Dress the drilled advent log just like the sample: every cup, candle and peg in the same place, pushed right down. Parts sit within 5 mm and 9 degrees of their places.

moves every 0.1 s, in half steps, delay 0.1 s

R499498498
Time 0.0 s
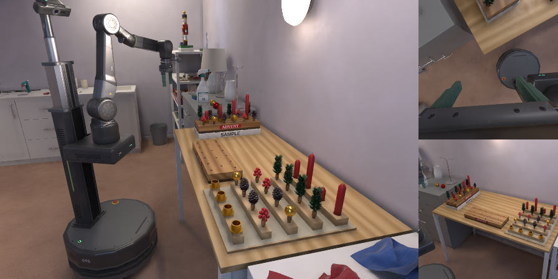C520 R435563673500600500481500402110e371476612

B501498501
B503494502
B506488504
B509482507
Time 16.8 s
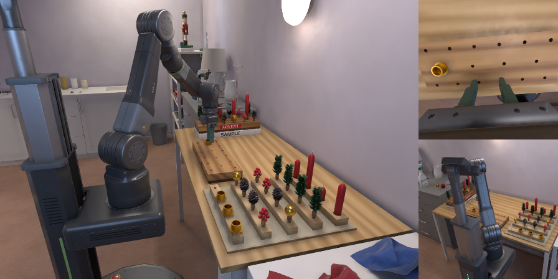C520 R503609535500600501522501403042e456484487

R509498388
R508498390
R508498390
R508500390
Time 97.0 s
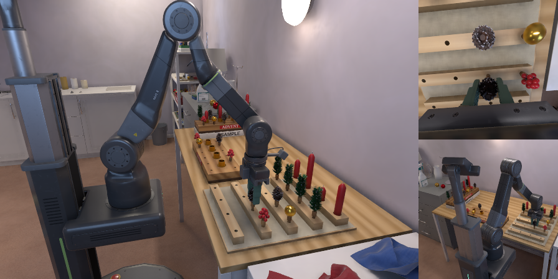C520 R535618429500600500522500402033e481486446

R494434513
R487430531
R478440558
R468460582
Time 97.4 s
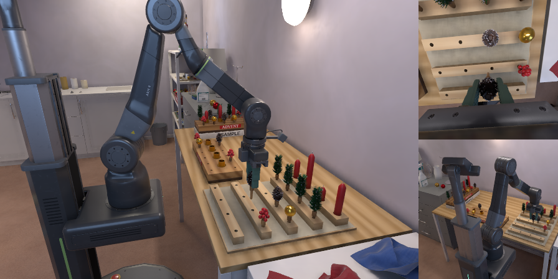C520 R533604436500600500522500402032e469480448

R463480596
R461492601
R461498601
R461500601
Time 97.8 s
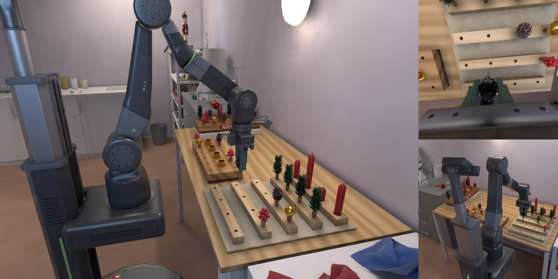C520 R525601457500600499522499402032e460477455

R460500603
R461500604
R460500603
R461500601
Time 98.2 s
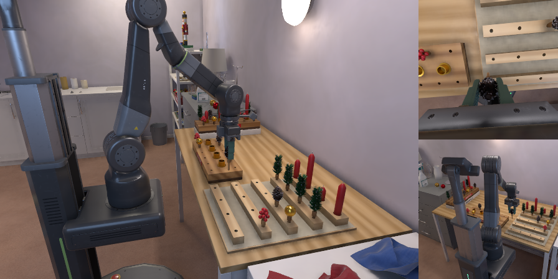C520 R517601479500600499522499402032e455477461

R462500602
R462500602
R460500603
R461498604
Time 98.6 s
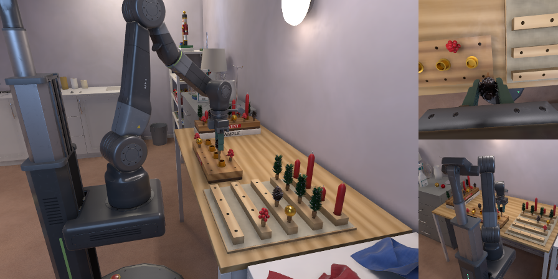C520 R509601501500600499522499402032e452477467

R462500602
R462500602
R462500602
R462500602
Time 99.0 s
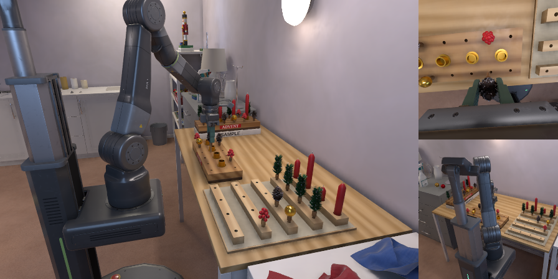C520 R499601525500600499522499402032e451479477

R465506597
R467514589
R473524572
R481536551
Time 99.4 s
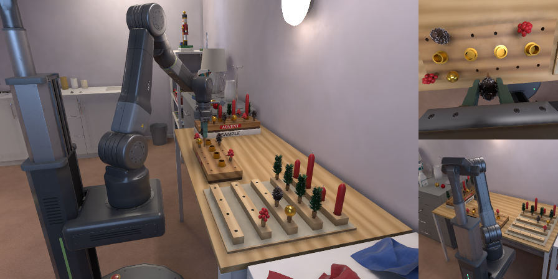C520 R493604541500600499522499402032e450483488

R487538531
R493532514
R497518505
R500508500
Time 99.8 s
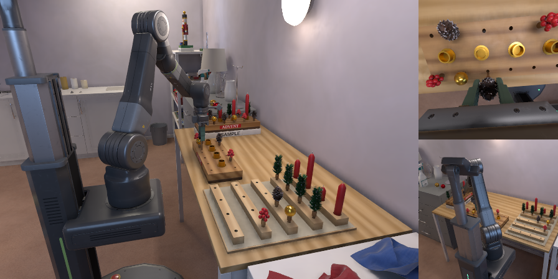C520 R492611546500600500522500402032e451487494

hold
hold
R499498497
R499502497
R499508497
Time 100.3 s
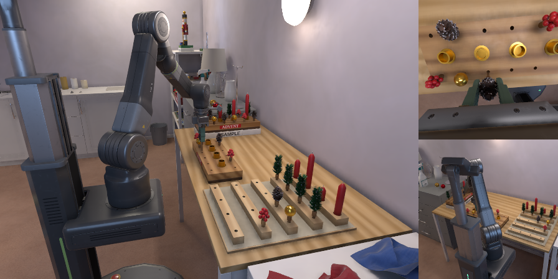C520 R492612546500600500522500402032e452487495

R499514497
R501520498
R501526498
R499532497
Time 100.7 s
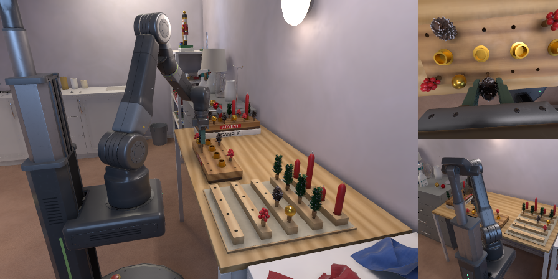C520 R492616546500600500522500402032e453489497

R499532497
R499528497
R499520497
hold
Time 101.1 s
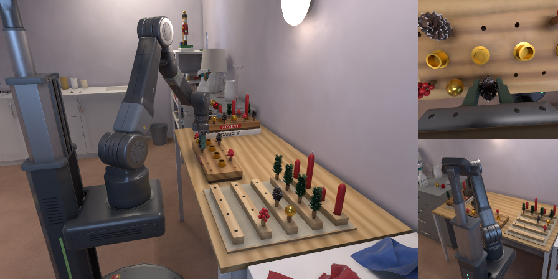C520 R492621546500600500522500402032e454491500

hold
hold
R499500497500500500514
R499498497
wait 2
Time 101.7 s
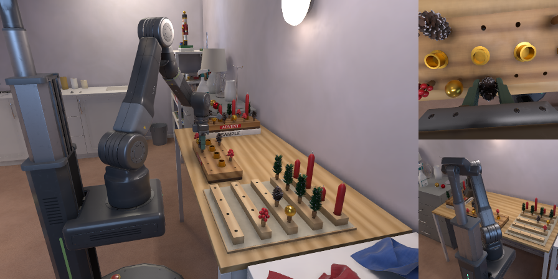C520 R492621546500600500522500402042e454491501

hold
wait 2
R498484499
R498466499
R499448497
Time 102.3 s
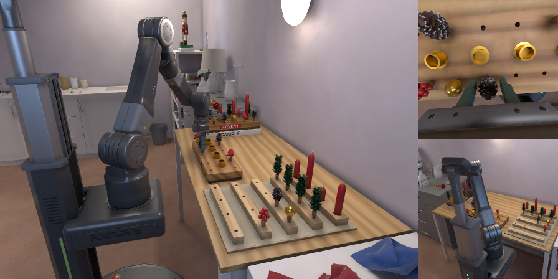C520 R492619546500600500522500402046e453489498

R503436495
R508428484
R517428466
R531444437
